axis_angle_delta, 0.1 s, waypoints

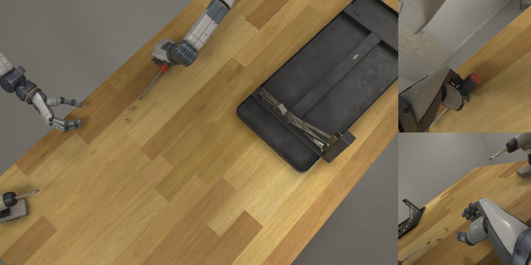R 473 -88 69, -4 93 -36, 100 5 0, 40, tips 15 19 124, 21 74 125, 4 75 126, -12 75 122, -28 77 109. L 278 210 32, -1 0 -100, 77 64 -1, 10, tips 14 -33 123, 17 -60 124, 3 -57 124, -12 -55 121, -29 -57 108. Camera 956 315 1205, -33 -2 -94, 4 100 -3

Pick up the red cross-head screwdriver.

right position: 0.0 0.0 0.1; rotation: -0.17 0.37 -0.91 0.2; gripper: 4.0; thumb: 0.0 0.0 0.0; index: 0.0 0.0 0.0; middle: 0.0 -0.1 -0.1; ring: 0.0 0.0 0.0; little: 0.0 0.1 0.0
left position: 2.5 2.2 -0.2; rotation: 0.03 -0.04 -1.00 9.4; gripper: 0.0; thumb: -0.1 -3.1 -1.4; index: 0.4 2.2 -0.9; middle: 0.2 1.1 -0.6; ring: 0.0 0.3 -0.1; little: 0.1 0.2 -0.1
